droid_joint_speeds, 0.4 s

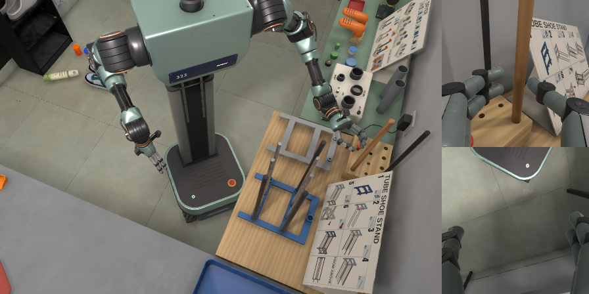R joints -53 11 130 7 -76 -23, 133 -261 58, 0 1 -100, 87 49 1, 126, tips 0 -75 146, 12 74 147, -12 74 147. L joints -33 41 82 40 38 94, 429 509 173, 100 6 0, 6 -100 1, 29, tips 0 24 145, 12 -22 147, -12 -22 147. Torso joints 817. Base. Camera 832 -210 1334, -44 17 -88, 36 93 0

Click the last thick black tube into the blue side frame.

[0.00, 0.00, 0.00, 0.00, 0.00, 0.00, 0.00, 0.000, 0.000, 0.000, 0.000, 0.000, 0.000, 0.000, 0.000, 0.000, 0.69, 0.01, -0.83, -0.84, 0.07, 0.88, 0.77, 0.000, 0.000, 0.000, 0.000, 0.000, 0.000, 0.000, 0.000, 0.000, 0.000, 0.000, 0.000, 0.000]
